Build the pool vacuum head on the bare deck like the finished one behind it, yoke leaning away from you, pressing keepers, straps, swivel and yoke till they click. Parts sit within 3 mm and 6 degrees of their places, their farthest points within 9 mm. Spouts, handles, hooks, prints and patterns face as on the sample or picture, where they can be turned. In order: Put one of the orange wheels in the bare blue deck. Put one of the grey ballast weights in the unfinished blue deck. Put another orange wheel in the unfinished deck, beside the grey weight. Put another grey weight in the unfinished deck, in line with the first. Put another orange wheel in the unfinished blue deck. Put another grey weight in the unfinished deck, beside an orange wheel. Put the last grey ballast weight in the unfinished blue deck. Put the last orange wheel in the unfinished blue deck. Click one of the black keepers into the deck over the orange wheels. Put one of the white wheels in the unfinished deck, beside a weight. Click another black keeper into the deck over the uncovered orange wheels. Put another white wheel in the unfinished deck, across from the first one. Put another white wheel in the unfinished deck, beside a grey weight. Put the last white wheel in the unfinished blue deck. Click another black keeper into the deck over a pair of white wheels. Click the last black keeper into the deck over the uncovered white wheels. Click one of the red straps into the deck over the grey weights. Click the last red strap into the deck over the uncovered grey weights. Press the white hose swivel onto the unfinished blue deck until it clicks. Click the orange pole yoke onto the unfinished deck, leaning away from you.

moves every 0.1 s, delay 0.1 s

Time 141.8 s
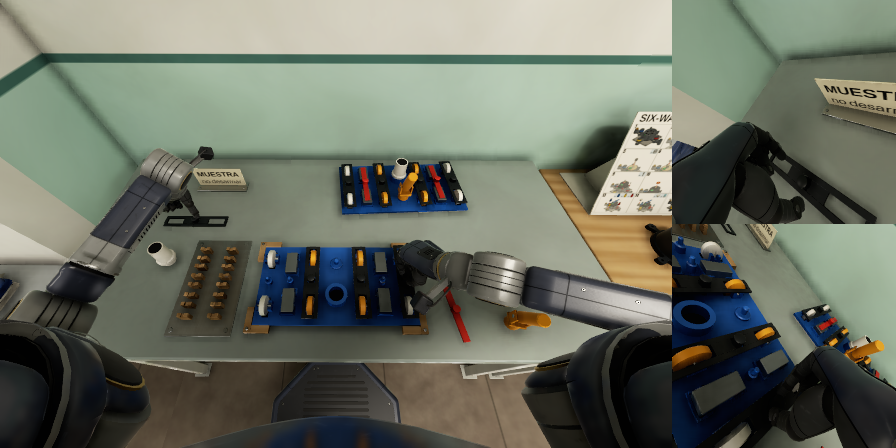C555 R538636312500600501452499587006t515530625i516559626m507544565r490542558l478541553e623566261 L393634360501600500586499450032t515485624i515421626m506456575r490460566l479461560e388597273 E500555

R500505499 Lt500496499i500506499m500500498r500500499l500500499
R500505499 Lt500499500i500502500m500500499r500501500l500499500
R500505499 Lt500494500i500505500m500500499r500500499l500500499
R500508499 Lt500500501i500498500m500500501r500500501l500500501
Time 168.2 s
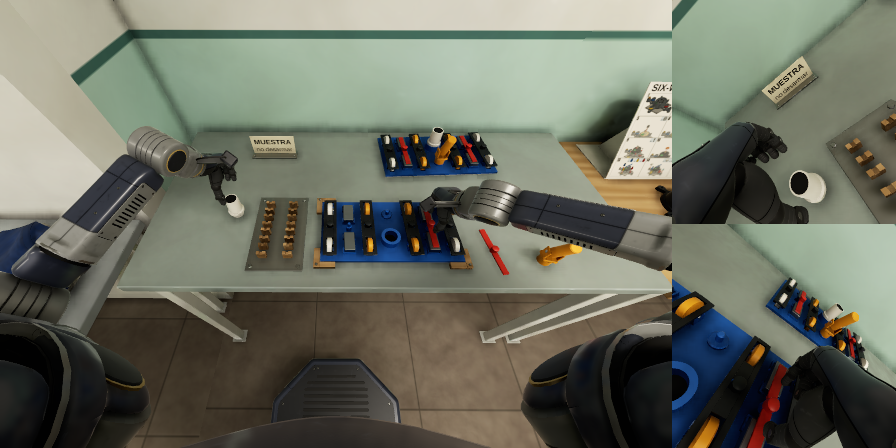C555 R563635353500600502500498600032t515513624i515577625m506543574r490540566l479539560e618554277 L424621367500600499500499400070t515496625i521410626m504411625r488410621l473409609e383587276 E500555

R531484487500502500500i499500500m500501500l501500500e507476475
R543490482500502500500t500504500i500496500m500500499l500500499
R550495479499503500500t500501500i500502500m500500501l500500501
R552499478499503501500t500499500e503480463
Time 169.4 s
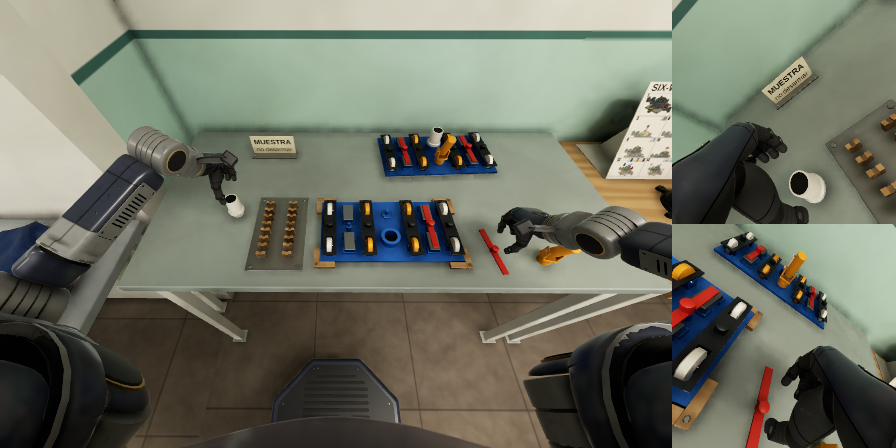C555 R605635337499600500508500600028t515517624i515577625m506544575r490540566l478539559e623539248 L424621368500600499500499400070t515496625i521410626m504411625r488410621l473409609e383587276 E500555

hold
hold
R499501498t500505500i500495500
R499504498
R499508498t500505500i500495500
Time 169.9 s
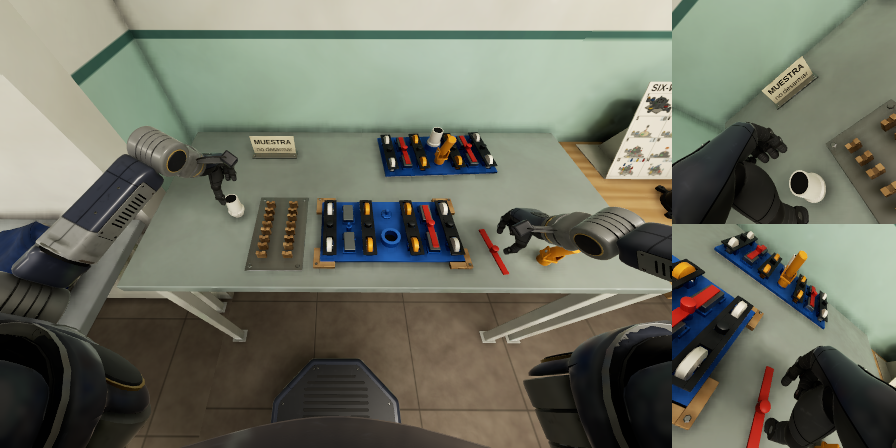C555 R605635336500600500508500600027t515518624i515576625m506544575r490540566l478539559e623540248 L424621368500600499500499400070t515496625i521410626m504411625r488410621l473409609e383587277 E500555

R499511498501500499500t500504500i500495500
R499513498t500504500i500495500
R499513498t500504500i500495500
R499511499t500504500i500495500
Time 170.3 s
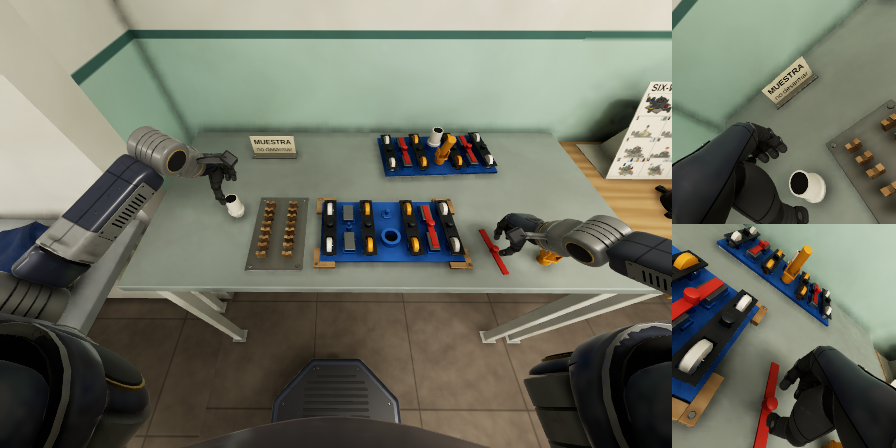C555 R604640336500600501508499600018t515524624i515569625m506544575r490540566l478539559e624546247 L424621368500600499500499400070t515496625i521410626m504411625r488410621l473409609e383587277 E500555

R499508499t500504500i500495500e500505506
R500504499t500505500i500495500e500501504
R500501499t500505500i500495500e500501502
Rt499505500i500495500e500501501
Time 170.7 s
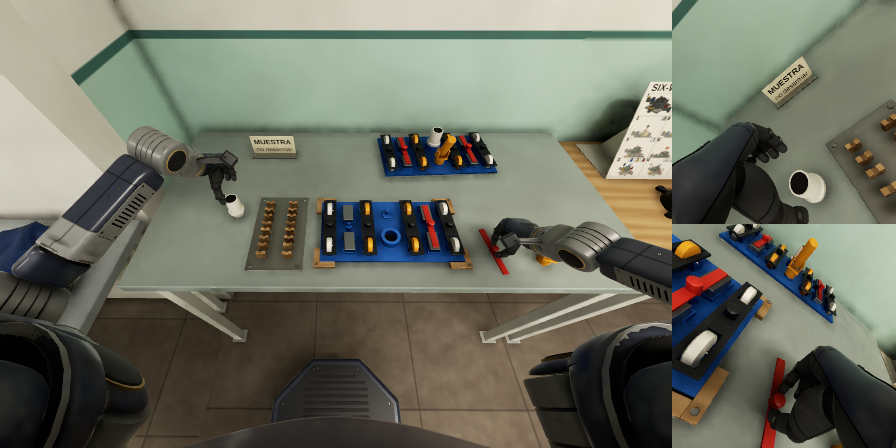C555 R604644336500600501507499600010t515529625i515563626m506544575r490540566l478539559e624549248 L424621368500600499500499400070t515496625i521410626m504411625r488410621l473409609e383587276 E500555

Rt499502500
Rt500504499i501495499m500500499
R500499499t501507498i501493498m500500497r500500497l501500497
R499494499
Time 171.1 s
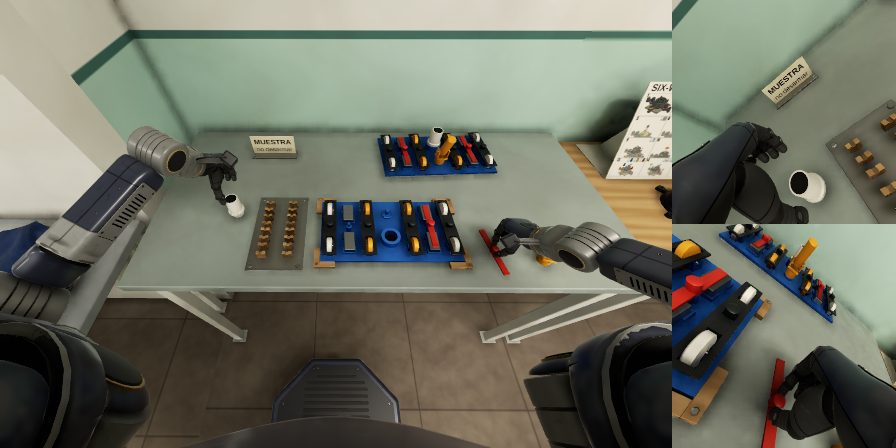C555 R604644336500600501508499600006t515531625i515560626m506544574r490540566l478539559e624550247 L424621368500600499500499400070t515496625i521410626m504411625r488410621l473409609e383587277 E500555

R499488499t501509498i501492498m500500497r500500497
R495478500m500500497r500500497l501501498
R489469501t501508498m500500497l500501498
R474467503500501500500m500500497r500501497l500500498
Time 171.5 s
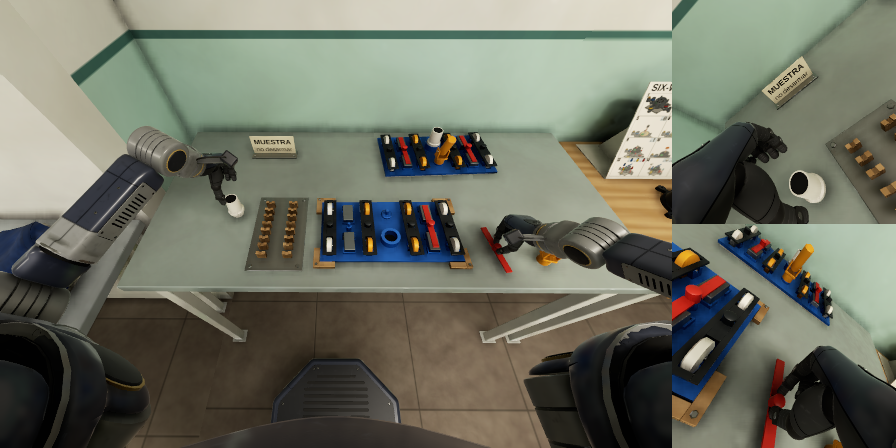C555 R603639336500600501508499600005t515532625i515560626m506544571r490540562l479539556e624545247 L424621368500600499500499400070t515496625i521410626m504411625r488410621l473409609e383587276 E500555

R458470506499502500500m500500497l500501498e499493512
R448478508500502500500e499503524
R443487509500502500500m500500497r500501499e500513532
R440494509500502500500e497519543
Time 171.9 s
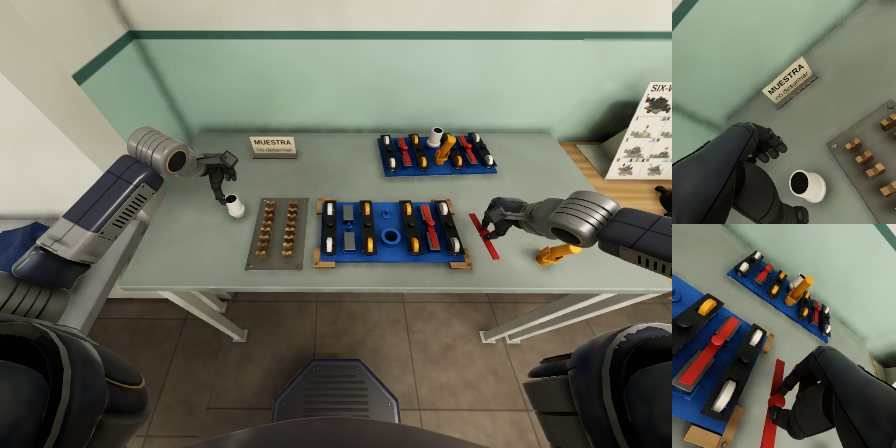C555 R587626339501600501510499600005t515532625i515560626m506544567r490540559l479541553e623541252 L424621368500600499500499400070t515496625i521410626m504411625r488410621l473409609e383587277 E500555

R440497509500502500500e491519552
R440499509500502500500e485518557
R441500509500503500500e477519560
R441500509e469517560
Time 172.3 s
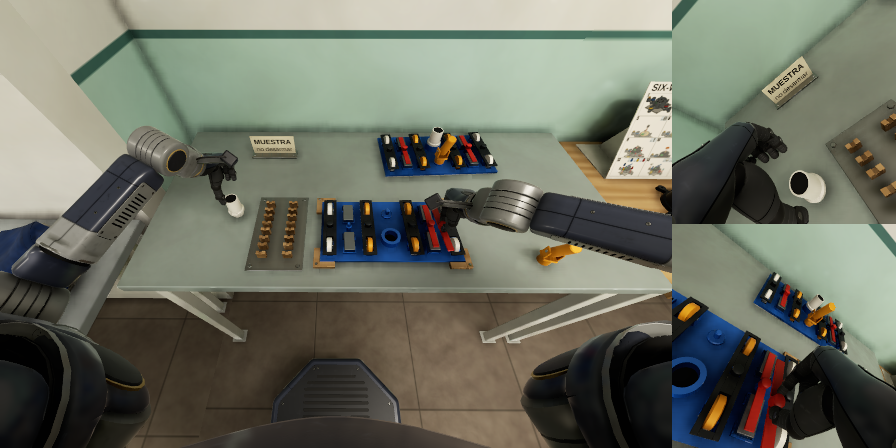C555 R560625343500600500513500599005t515532625i515560626m507544565r490541559l479541553e619549273 L424621368500600499500499400070t515496625i521410626m504411625r488410621l473409609e383587276 E500555

R440500509501502500500e464515558
R440500509501502500500e455513555
R441501508500502500500e451512549
R442503508500502500500e447510543
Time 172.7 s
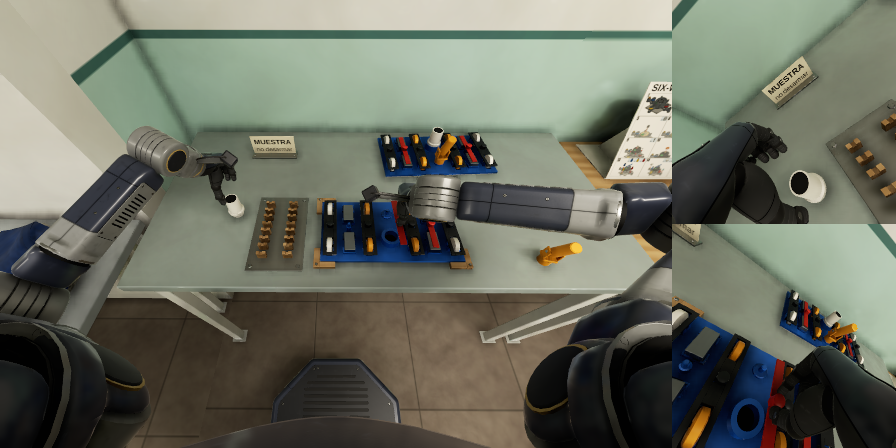C555 R537625347501600501516499599005t515532625i515560626m507544565r490541559l479541553e603556299 L424621367500600499500499400070t515496625i521410626m504411625r488410621l473409609e383587276 E500555

R445505508500502500500e448511535
R455509506501502500500e454512525
R467513504
R483513501
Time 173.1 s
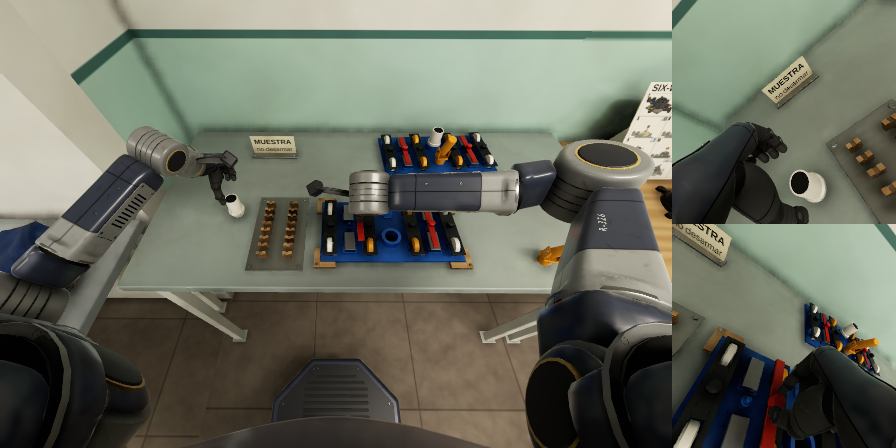C555 R511628351501600501520499598005t515532625i515560626m507544565r490541559l479541553e582561314 L424621367500600499500499400070t515496625i521410626m504411625r488410621l473409609e384587276 E500555

R496511499500500501500
R501506499
hold
hold
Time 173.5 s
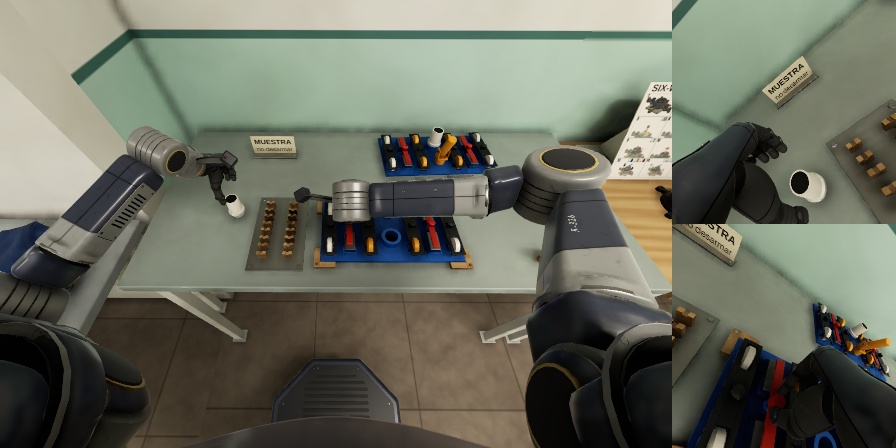C555 R506632352501600501520499598005t515532625i515560626m507544565r490541559l479541553e577564316 L424621367500600499500499400070t515496625i521410626m504411625r488410621l473409609e384587276 E500555

hold
R501499499501500500500
R501499498502499500500
R501501498502499500500
R501503499
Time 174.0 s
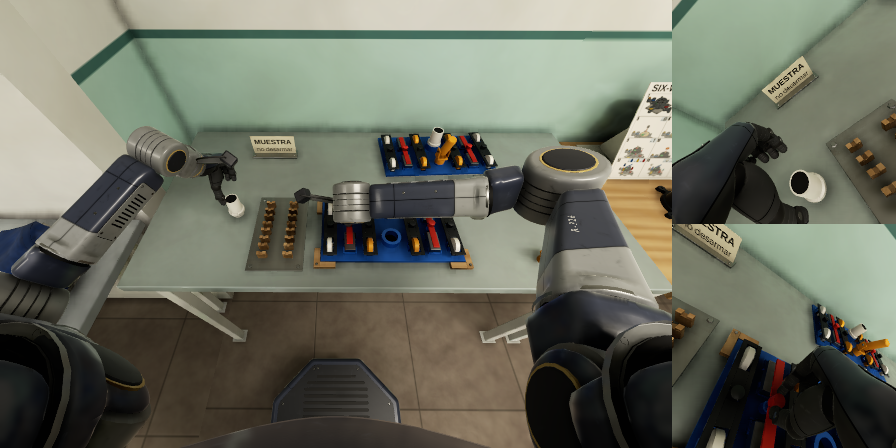C555 R506632352501600503520497598005t515532625i515560626m507544565r490541559l479541553e577564316 L424621367500600499500499400070t515496625i521410626m504411625r488410621l473409609e384587276 E500555

R501505499
R501505499
R501505499
R501505499
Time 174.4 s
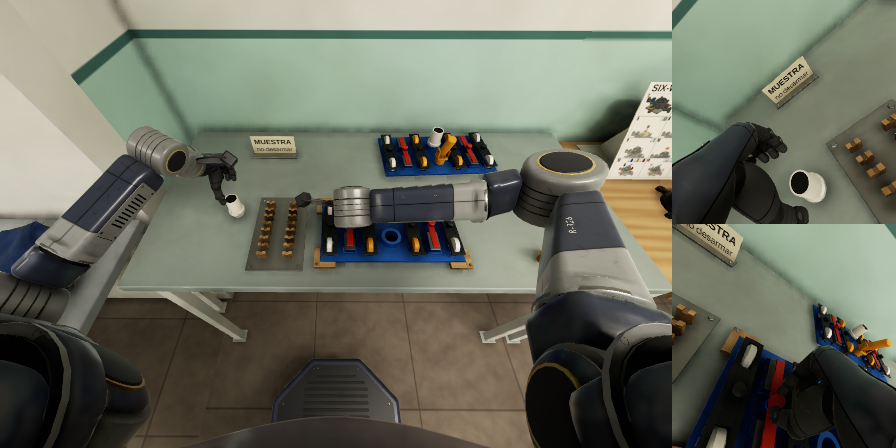C555 R506634352501600503520497598005t515532625i515560626m507544565r490541559l479541553e577566315 L424621367500600499500499400070t515496625i521410626m504411625r488410621l473409609e384587276 E500555

R501505499
R500505499
R501505499e497500501
R501508499
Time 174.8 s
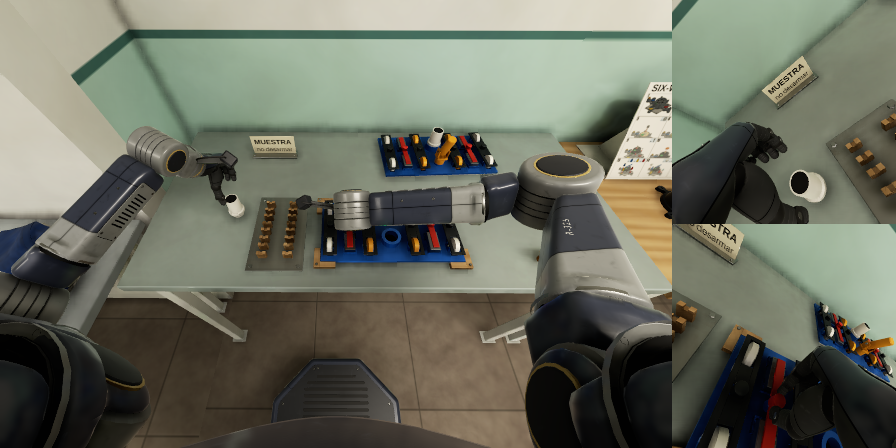C555 R506636352500600504520496598005t515532625i515560626m507544565r490541559l479541553e577567315 L424621367500600499500499400070t515496625i521410626m504411625r488410621l473409609e384587276 E500555

R501510499
R501512499
R501514499
R501516499
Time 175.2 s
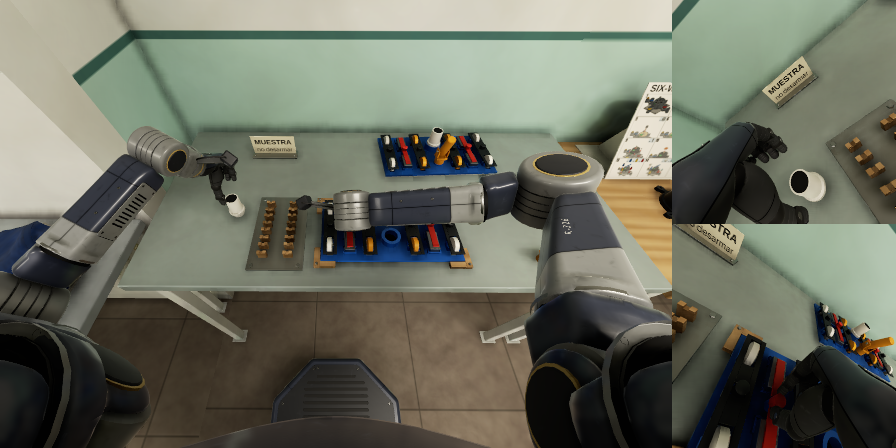C555 R506637352500600504520496598005t514532624i515560626m507544565r490541559l479541553e577567316 L424621368500600499500499400070t515496625i521410626m504411625r488410621l473409609e384587277 E500555

R501518499
R501521499
R500501501500500500500
R501501500
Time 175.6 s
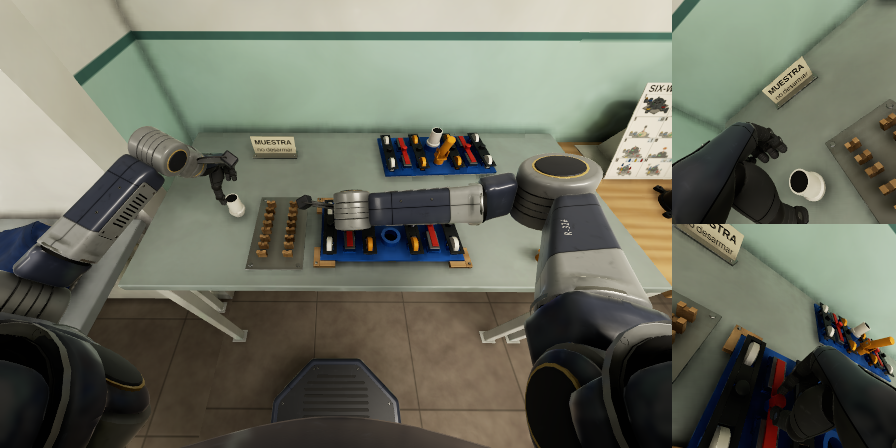C555 R506637353500600504520496598005t514532624i515560626m507544565r490541559l479541553e577568317 L424621368500600499500499400070t515496625i521410626m504411625r488410621l473409609e384587278 E500555

hold
hold
hold
R500502499500500499500
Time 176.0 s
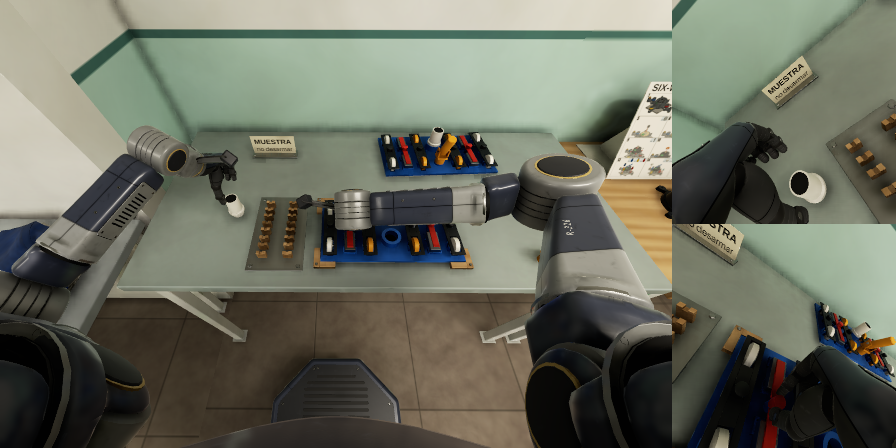C555 R506636352499600504520496598006t515531625i516559626m507544565r490541559l479541553e577567315 L424621368500600499500499400070t515496625i521410626m504411625r488410621l473409609e384587277 E500555

Rt501508498i501494498r500501499 Li500499500m500502500r500502500l500501500
R501501499t500503499i500497499 L501502500t500496500i500503500m500505500r500505500l500505501
Rt500499500i500501500r500499500 L501505500i500502500r500505500l499504500
R501500499t500498500i500501500r500499501 L500509499501500500500i500502500m500505500r500505500l499500499
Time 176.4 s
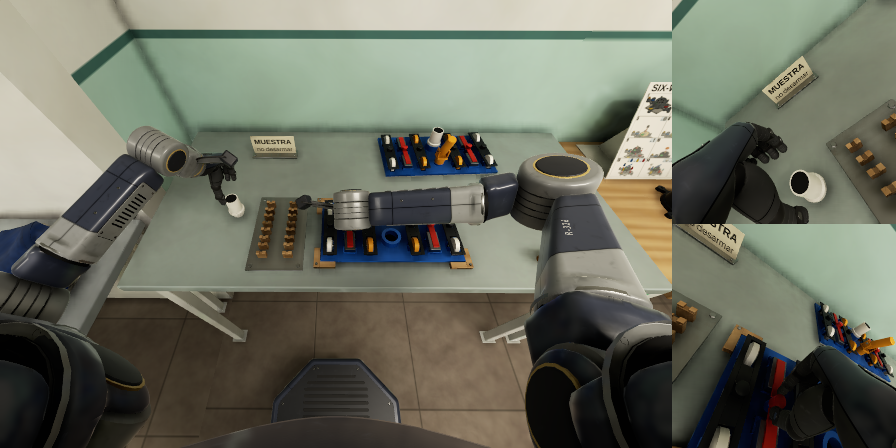C555 R506636352500600504520496598005t515531624i516560626m507544565r490542558l479541553e577567315 L424621368500600499500499400070t515496625i521410626m504412625r488411621l473412609e384587277 E500555

Rt500497500i500503500 L500513499t500497500i500502500m500505500r500505500l499497498
Rt500495500i499504500 L500516499t500497500m500505500r500505500l499497498
Rt500490500i499510499m500500502r500500502l500500502 L500518499501499500500t500496500i500503500m500505500r500505500l499493498
R501495499t501480500i500517499m500499505r500500504l500499504 L500520499t500496500m500505500r500505500l499492498
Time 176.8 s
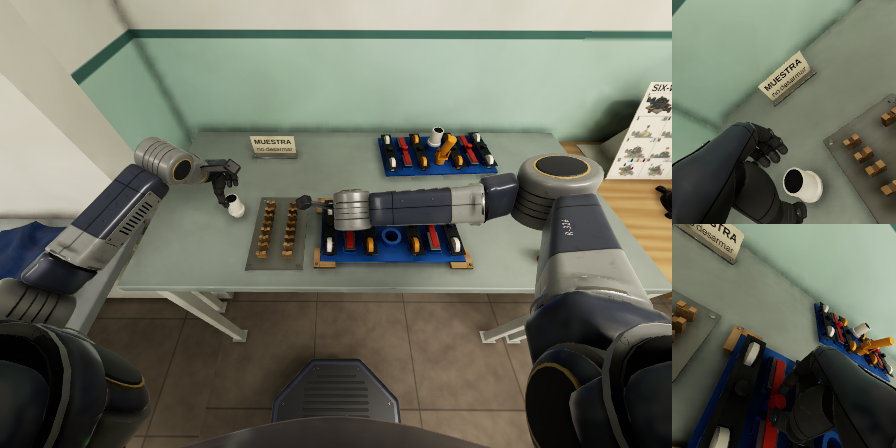C555 R506636352500600504520496598009t515529624i515563626m507544565r490541559l479541553e577567315 L424627368500600500500500400059t515491625i521414626m504419626r488418621l473417611e385590275 E500555

R501490498t501469499i500522500m500500504r500499504 L501519499t500496500i500503500m500505500r500505500
R502479499t500473499i500524500m500500506r500500504l501498503e502487501 L501515499t500496500i500503500m500505500r500505500e502504498
R504467499500501500500t500477498i500523499m500500505l500499503e503480501 L501511499t500496500i500503500m500505500r500505500
R515460496500505500500t500488499i501518498r500500502l500500502e511479497 L500506499t500496500i500503500m500506500r500505500
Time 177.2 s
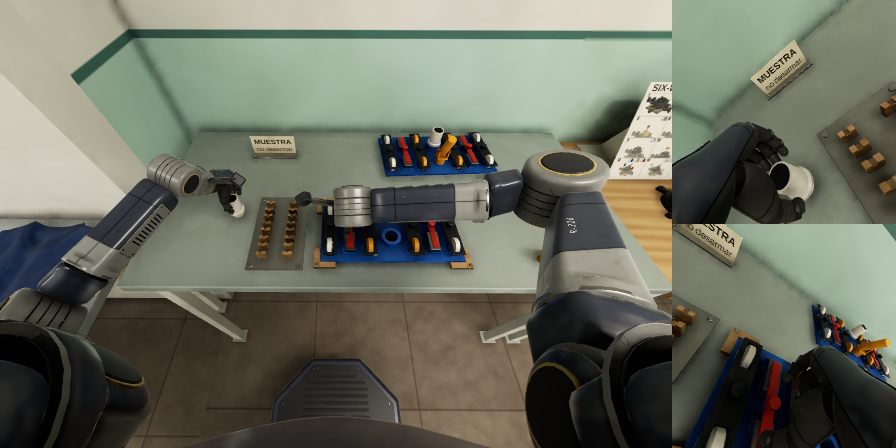C555 R506632352500600504520496598051t515500624i515588626m507544570r491540564l479539557e578564315 L424635368500600500500500400050t515486625i521417626m504425626r488425621l472410609e386594273 E500555

R528457494500510500500l500500501e521480492 Lt500496500i500504500m500506500r500505500
R543463492500515500500i500504499e527483487 Lt500496500i500505500m500506500r500505500
R554475490499519500500e532488482 Lt500496500i500506500m500506500r500505500e501501501
R560487489499521500500e536493477 Lt500495500i500506500m500503500r500505500
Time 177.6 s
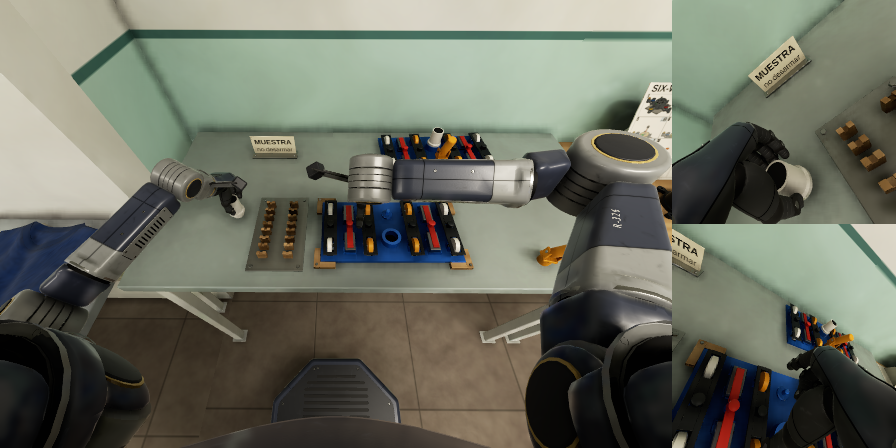C555 R515616350501600504530496595072t515487623i516605624m507543574r491540565l479539559e586556312 L424637368500600500501500400041t515482625i521421626m504432626r488430621l472410609e387595272 E500555

R562495489499521500500e536497473 Lt500500499i500507499m500500499r500505500
R563499489500522500500e535499470 Li501507499r500505500
R563499489500522499500e533500468 Li501506500r500505500
R562499488499522499500e529501467 Lt499500500i500504500r500505500
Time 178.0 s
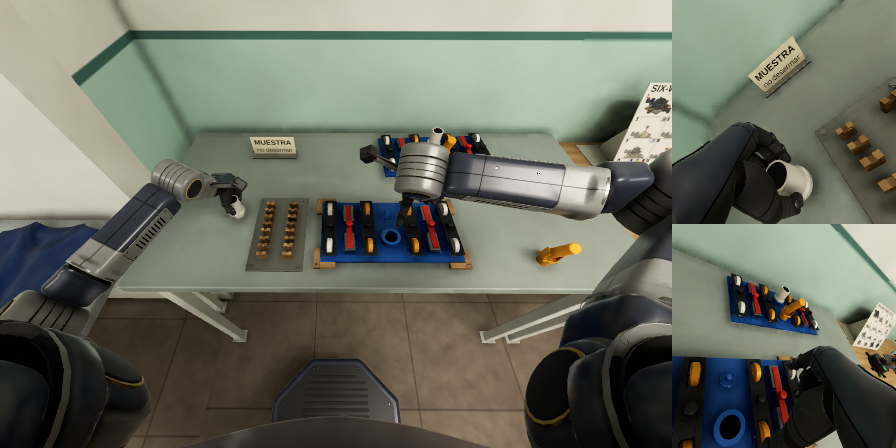C555 R545611345501600503562497578072t515488623i515606624m507543574r491540566l479539559e602554300 L424637368500600500501500400035t516482624i521430625m504433625r488437621l472410609e387595272 E500555

R561499489499522500500e526498466 Li500504500r500505500
R561499489500522500500e523498465 L500495499i500505500r499505500
R562499489500521500500e520500464 L500490499t500496500i500501500r499496500
R562499488500521500500e517500465 L503481498500501500500t502477495i499509497m500505498r500495500l500501500e499497503
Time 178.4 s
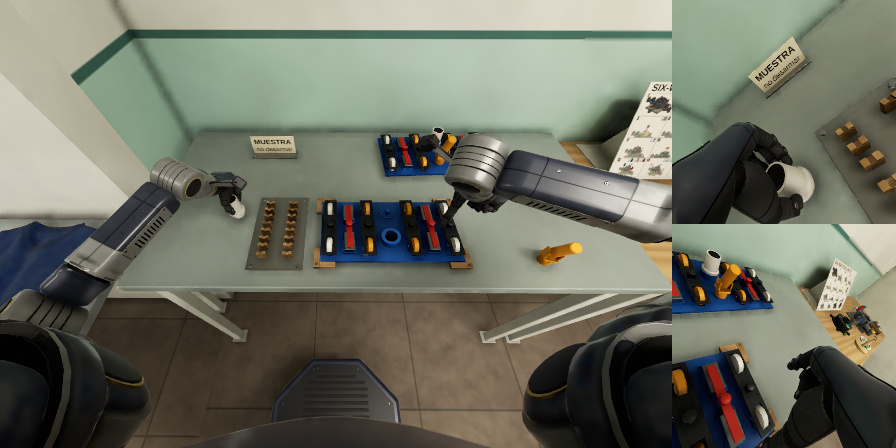C555 R569610341502600501582498557072t515488623i515606624m507543574r491540566l479539559e615553284 L424636368500600500501500400034t515483624i521434625m504433625r488443622l472410609e386594272 E500555

R561498488500522500500e514499468 L508470497500502500500t504463489i499517494m500509497e496486510
R561499489500522500500e510499471 L522467494500506500500t504460485i499522492m500511496l501502501e495481514
R562499489500521500500e508499474 L537468491500510500500t504461485i499524491m501514496l501503501e497490509
R561499489500521500500e506500478 L550476488500514500500i499525490m501515495r500502500e506490521
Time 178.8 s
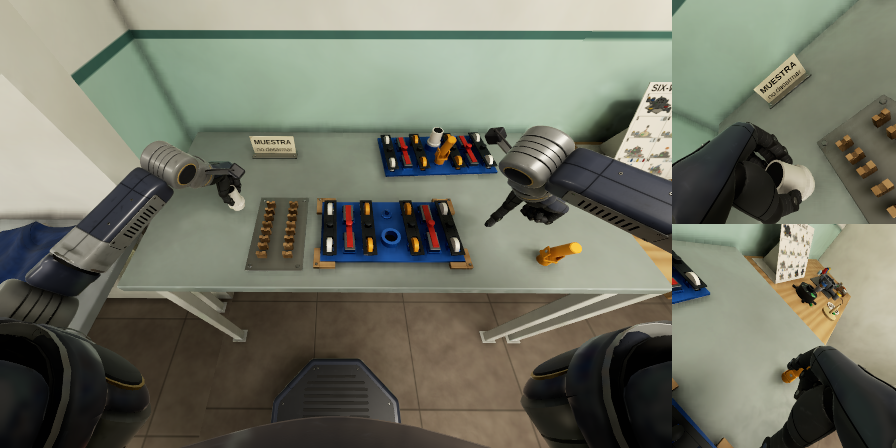C555 R600610336501600501597499523072t515488623i515606624m507543574r491540566l479539559e621553268 L429625367500600500496500400029t515477624i521434626m503433625r488439622l472411609e385589276 E500555

R560500489500521500500e504501484 L556486486499515500500l500501500e509491524
R553501490500519500500e502502489 L559494485499516500500e513496525
R543502492500515499500e501502494 L559497486500516500500e517498525
R529503494500510499500e500502498 L559499485500516500500e520499526
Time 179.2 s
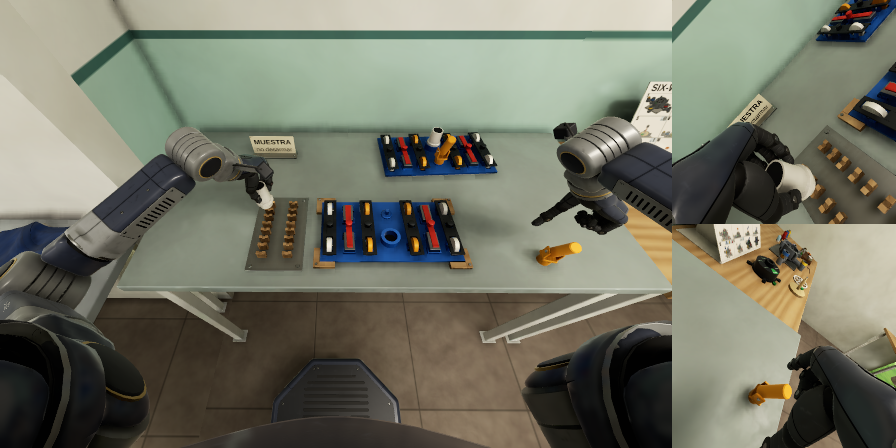C555 R626610332500600500600500491072t515488623i515606624m507543574r491540566l479539559e623553260 L452618361500600500474500404028t515477624i524435626m504433626r488441622l472413610e388586285 E500555

R517504495500506499500 L559500485500516500500l500501500e522499526
R507503497500503500500 L559500485500517499500e525498527
L558500485500517499500e528498526
L558500485500516500500t505460483i496526489m501516493l500501500e531497526
